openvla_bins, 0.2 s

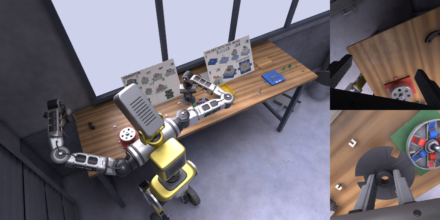R 167 -85 1668, 9 64 77, 99 -2 -10, 29. L -568 107 1393, 9 64 77, 21 -77 61, 110. Base. Camera 1371, -9 -63 -77

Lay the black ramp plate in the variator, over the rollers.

141 127 128 128 128 128 45 128 128 128 128 128 128 255 128 128 128
